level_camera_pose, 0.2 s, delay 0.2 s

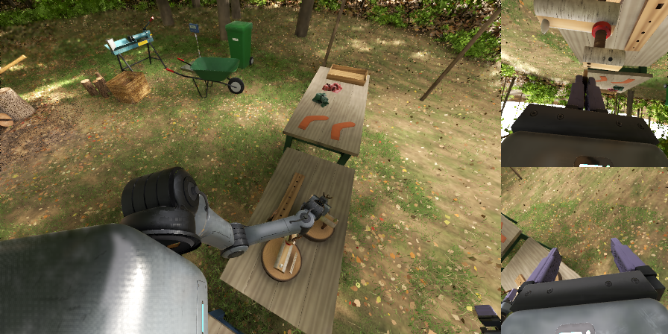R 580 537 -74, 71 64 29, 27 13 -95, 94. L 381 804 396, 57 64 52, -68 1 73, 10. Base. Head 80 52. Camera 1857, 0 79 61, 100 0 0
R645634232571564529527513405094 L595701349557564552432501573010 B500500500 E500500

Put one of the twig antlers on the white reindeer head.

L595703350553567552430500572000
